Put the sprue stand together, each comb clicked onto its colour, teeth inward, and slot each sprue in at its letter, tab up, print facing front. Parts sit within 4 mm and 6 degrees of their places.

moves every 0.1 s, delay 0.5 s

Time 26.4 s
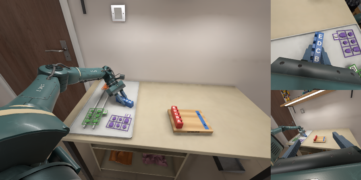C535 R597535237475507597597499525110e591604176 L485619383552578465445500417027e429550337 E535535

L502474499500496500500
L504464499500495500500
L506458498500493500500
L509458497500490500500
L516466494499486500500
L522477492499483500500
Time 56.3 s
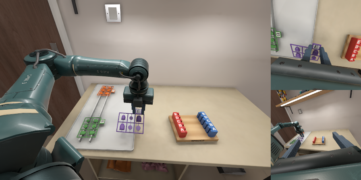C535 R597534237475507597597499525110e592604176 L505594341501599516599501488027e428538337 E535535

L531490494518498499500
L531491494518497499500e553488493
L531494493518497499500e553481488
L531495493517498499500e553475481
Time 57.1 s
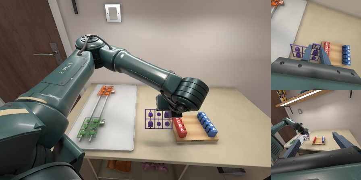C535 R597535237475507597597499525110e591604176 L533583336502576565600500497027e467527340 E535535

L508499498504499500500e514492488
hold
hold
hold
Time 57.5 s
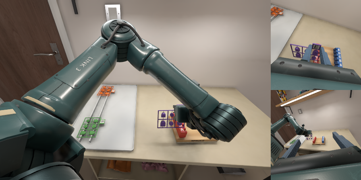C535 R597535237475507597597499525110e591604176 L546581333500558582600500500027e489518330 E535535

hold
hold
L505500503502500500500
L511499507503500500500
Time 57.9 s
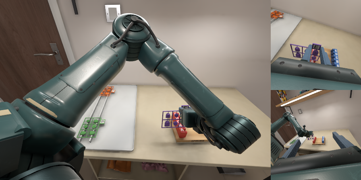C535 R597535237475507597597499525110e591604177 L549581332499553585600500501027e497515324 E535535

L521499513505500500500
L529498519507501500500
L534498522508501501500
L536497523509500501500
L534498522508501501500
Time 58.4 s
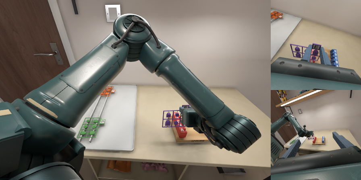C535 R597535237475507597597499525110e591604177 L550581333499551586600500501027e497515324 E535535

L530500519507501500500
L520507513505501500500
L510514506
L504515502501500500500
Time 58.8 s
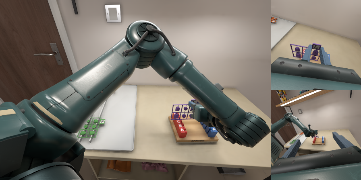C535 R597535237475507597597499525110e591604176 L563580342499542591600501501027e504518320 E535535

L501511501
L500508500
L500505500
hold
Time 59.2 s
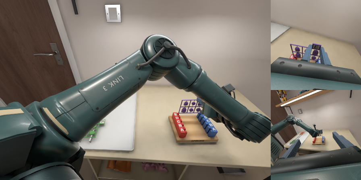C535 R597535237475507597597499525110e591604176 L574581349499533594600502500027e512524315 E535535

hold
hold
L500504499
L500508500
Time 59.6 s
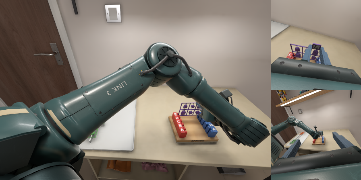C535 R597535237475507597597499525110e591604176 L574586349499532595600501501027e513528314 E535535

L500512500
L500514500e500515503
L500512500e499515504
L500509500
L500504500
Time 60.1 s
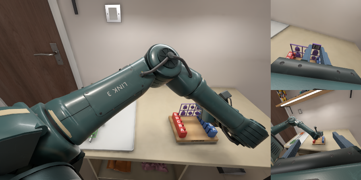C535 R597535237475507597597499525110e591604177 L574587349499532595600501500027e514529314 E535535

hold
hold
L500504500499500500513
hold
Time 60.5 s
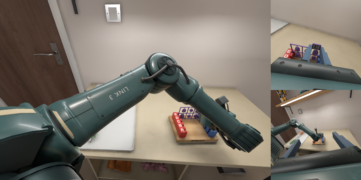C535 R597535237475507597597499525110e591604176 L574592349499532595600501500028e514534315 E535535

L500501500
hold
hold
hold
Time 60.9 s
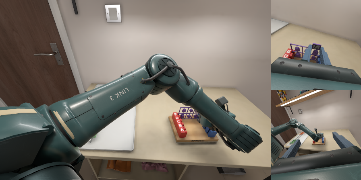C535 R597535237475507597597499525110e591604177 L575592349499532595600501501028e514535315 E535535

L501495495498502500510
L500490490496505500500
L497484487492509501500
L492481488488512503500
L482485500487514505500
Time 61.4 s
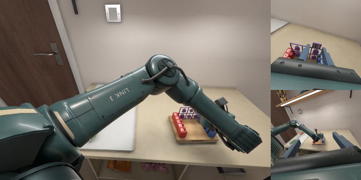C535 R597535237475507597597499525110e591604176 L574593349499532595600501501040e514535315 E535535

L473492513486515507500
L469496520486516507500
L468496521486516507500e439482524
L467497521486516508500e439486518
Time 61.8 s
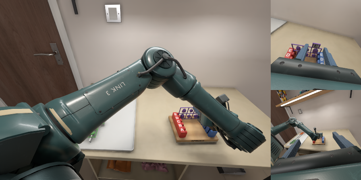C535 R597535237475507597597499525110e591604176 L574589345506539592600502493050e510529318 E535535

L467497522486516508500e439493515
L466497522486516508500e442497510
L465498522486516509500e447499505
L465500522487516510500
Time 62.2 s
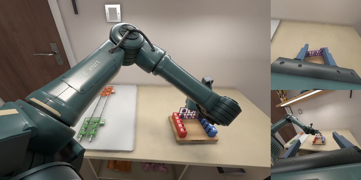C535 R597535237475507597597499525110e591604176 L564585349520558579595508470050e490519330 E535535

L464502522488516511500
L463504523489516512500
L463505523490516513500
L463507523491516514500
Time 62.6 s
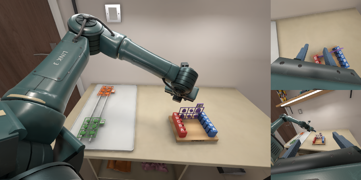C535 R597535237475507597597499525110e592604176 L549584358529576559584510446050e464515336 E535535

L462509523492516514500
L461510523492517514500e495506501
L461510524493517514500e499504501
L461511524494516515500
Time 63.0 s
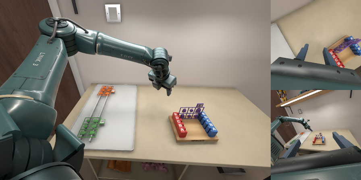C535 R597534237475507597597499525110e592604176 L533584368526589537567510427050e446517337 E535535

L462512524494516515500
L462513525495516515500
L461514525496516516500
L461514525496516516500
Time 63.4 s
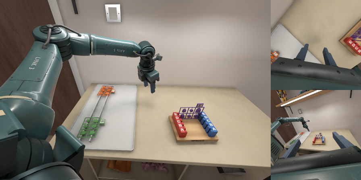C535 R597535237475507597597499525110e592604176 L516588378513597519546511412050e441521338 E535535

L462514526497516516500
L462515526497516515500
L462515525497516515500
L466513523498514514500e510517503
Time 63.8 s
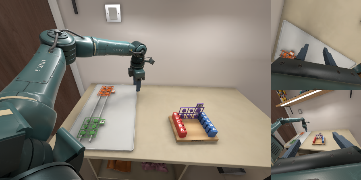C535 R597535237475507597597499525110e591604176 L499593389494599509521510403050e443525339 E535535

L473511519498512512500e508520503
L482508513499508508500
L490504507500504504500
L495501503
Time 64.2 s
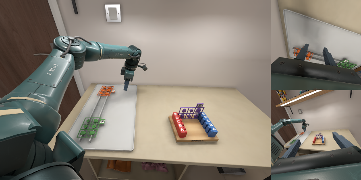C535 R597535237475507597597499525110e591604176 L482599400472596507496506400050e449530341 E535535

hold
hold
hold
hold
